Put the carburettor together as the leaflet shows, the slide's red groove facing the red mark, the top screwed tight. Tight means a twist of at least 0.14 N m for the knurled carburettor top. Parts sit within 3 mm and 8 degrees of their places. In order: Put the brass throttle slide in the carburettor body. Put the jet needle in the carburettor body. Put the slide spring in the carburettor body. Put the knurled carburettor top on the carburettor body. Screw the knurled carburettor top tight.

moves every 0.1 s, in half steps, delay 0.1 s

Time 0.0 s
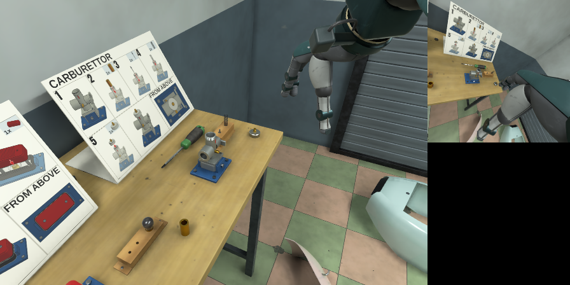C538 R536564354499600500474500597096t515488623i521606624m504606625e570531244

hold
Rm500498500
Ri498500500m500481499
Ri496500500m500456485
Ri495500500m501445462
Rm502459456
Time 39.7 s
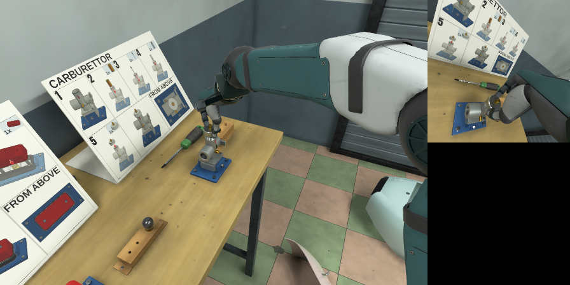C538 R496607403498600504457496590017t515524624i516568625m507545564e550537299

R499516502
R500518500500500500500
R502512501498506503500
R503506502493520515500
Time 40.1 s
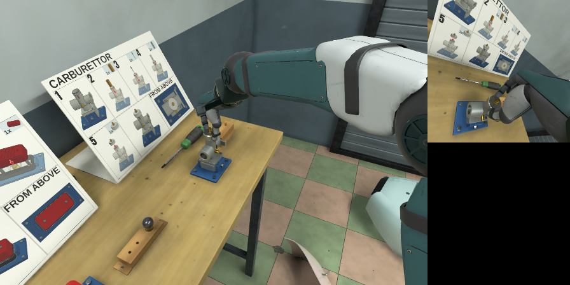C538 R496610404498600504457496590017t515524624i516568625m507545564e550537300

R504502500491534525500t503514497i501487497m500501499
R507504500491540532500
R507504500493542533500
R506504499493536529500
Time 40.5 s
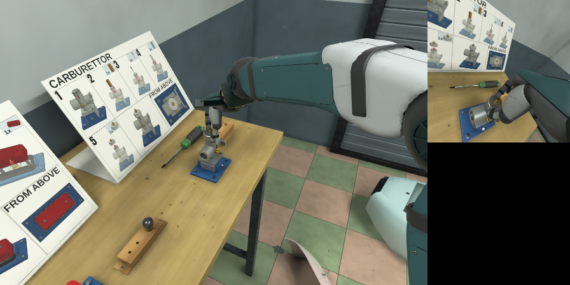C538 R496611404480598501482495598018t515524624i516568625m507546563e551536299

R506504499495526523500
R503504499499514513500
hold
hold
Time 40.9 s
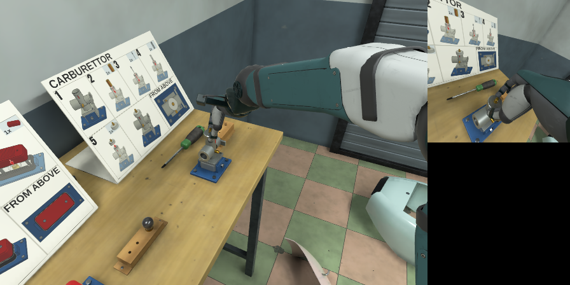C538 R497611404466594503499496600018t515524624i515568626m507546563e552535297

Rt503511498i501489497
R500502500499496497500t501504499i500496499
R497502501500488488500t500499500i500501500
R494502501503478481500t500497500i501503500
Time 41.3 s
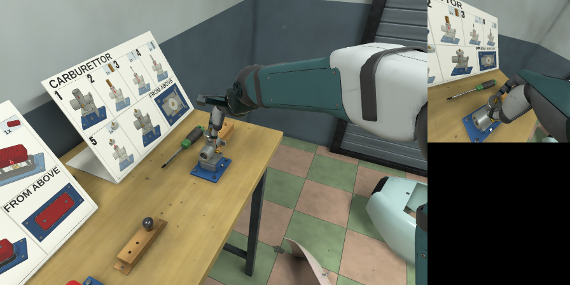C538 R496611403470595502495496600019t515523624i515569626m507546563e552536297

R494502501502474478500t500495500i501505500
R494498501504472479500t500491500i500510500m500499505
R496498500505472477500t500493500i500507500m500498507
R497498498505472477500t500497500i499504500m500498507
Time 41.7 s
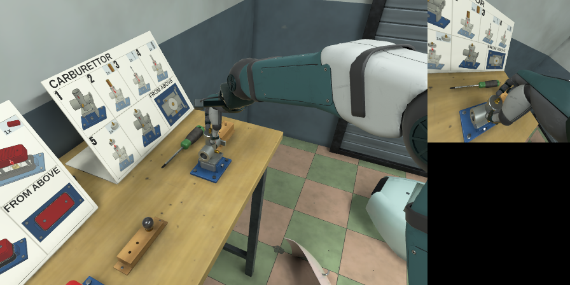C538 R496611404484599501477496597029t515517624i516577626m507545565e551536299

R503498495502474478500m499500506
R514498490499476478500m499500505
R527498484
R536498478500498496500
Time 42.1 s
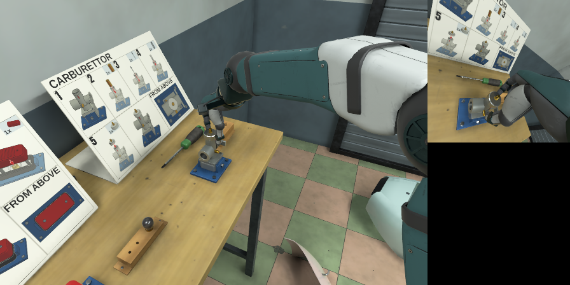C538 R498611402499600500459500591031t515515624i515579626m506544573e550537300

R531500465
R518500457i501495499
R495500456498496499500i502492500
R472500461498492499500i503491500
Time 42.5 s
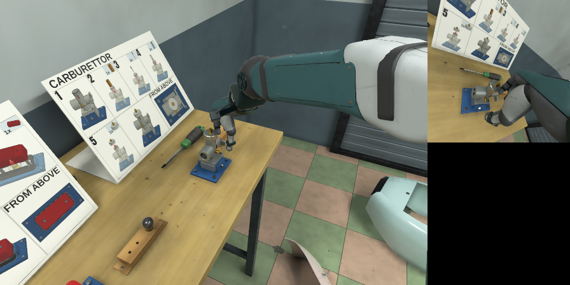C538 R505611395500600501460499591033t515515624i513583625m506543574e554534293

R451502481498490499500i503494500
R444502502500492500500
R458502525i501504501
R477502540i500507501
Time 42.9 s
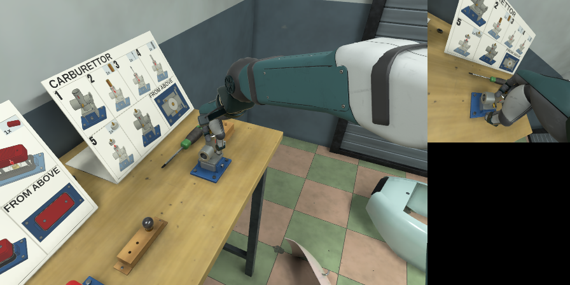C538 R496611394500600500454500589026t515515624i517569624m506543574e551535294

R501502543500504500500i499510501
R526502538500508500500i499511501
R545500519499510502500i499507500
R549500498499510502500i498501500
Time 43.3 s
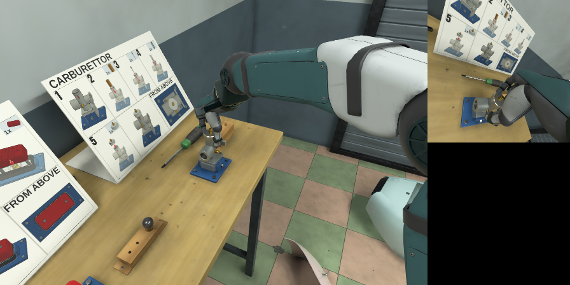C538 R499611401500600500458500591033t515516624i517584626m506543574e551536298

R538500474i498497500
R521500459500500500500i498493500
R496500457500496500500i500490500
R472500461500492500500i503488500
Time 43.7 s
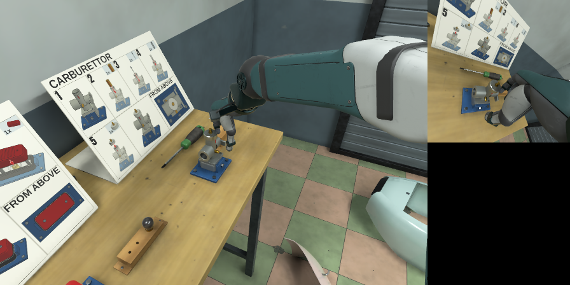C538 R505611395499600500460500592033t515515624i512584625m506543574e554534292

R450502478500490500500i503490500
R439502499498488499500
R457502527498494499500i501502501
R479502541500500500500i500506501
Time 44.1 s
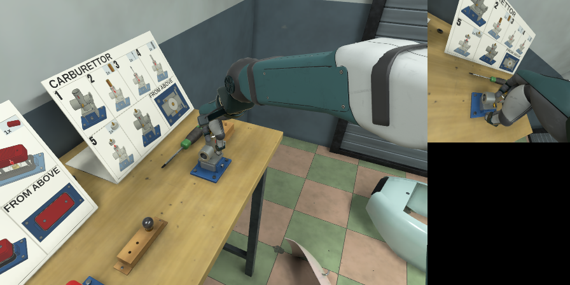C538 R496611393500600500454500589026t515515624i516570625m506543574e552534292

R501502543500504500500i499510501
R525502539500508500500i498512501
R547502523500510500500i498509500
R552502497500510500500i498502500
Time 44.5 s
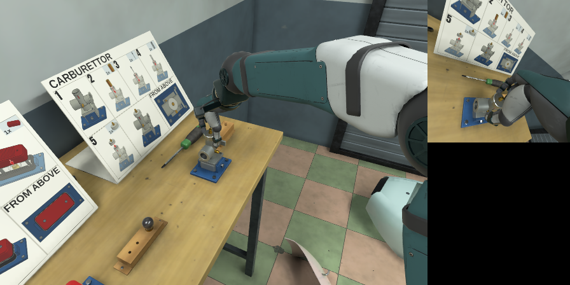C538 R499611401500600500458501591033t515516624i516583626m506543574e550536298

R536500473i498498500
R518500460500500500500i499494500
R496500457500496500500i500490500
R474500462500492500500i503488500
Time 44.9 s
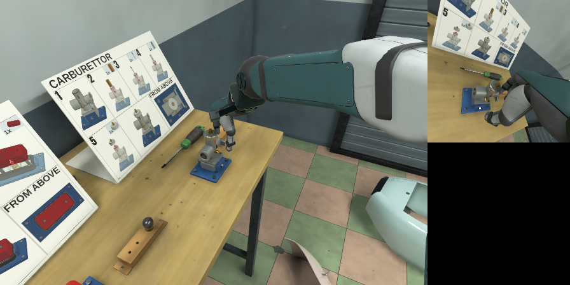C538 R504611396500600500459500591035t515515624i512587625m506543574e553534294

R446502477500490500500i503489500
R431502497500488500500
R451502521i501503500
R478502535498498499500i500505500
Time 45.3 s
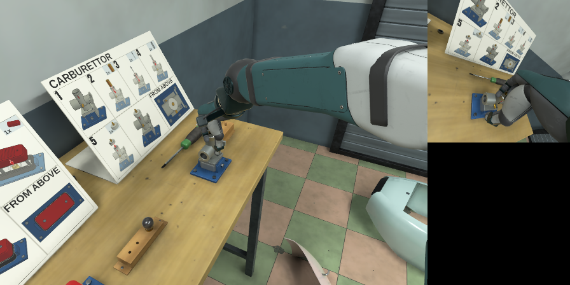C538 R495611393500600500454500589028t515515624i516573625m506543574e552534292

R505500536500504500500i500505500
R531500534500510500500i499505501
R552500519500512500500i498504501
R559500500500510500500
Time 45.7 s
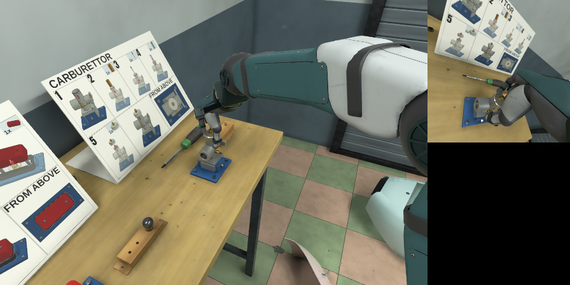C538 R497611400500600500457500590033t515516624i516583626m506543574e550536298

R546500477i499494500
R522500462i500492499
R491500461500496500500i501493499
R468500465500492500500i501494500
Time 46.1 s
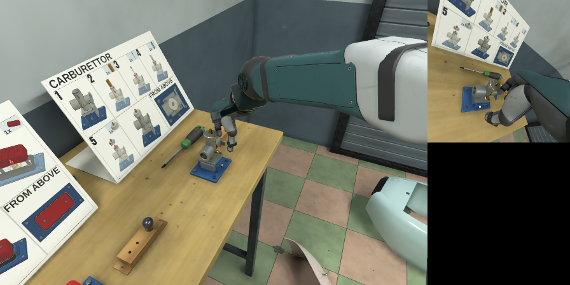C538 R505611395500600500460500592031t515515624i514579625m506543574e554534293

R448502481500490500500
R436502500500488500500i502501501
R451504521i501506501
R478502535i500507500
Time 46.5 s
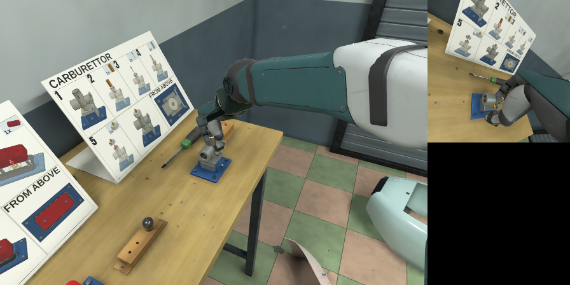C538 R495611393500600500454500589028t515515624i516573625m506543574e552534293

R504500538501502498500
R521500537504502498500i499503500
R514502530511490493500
R498502522517476487500
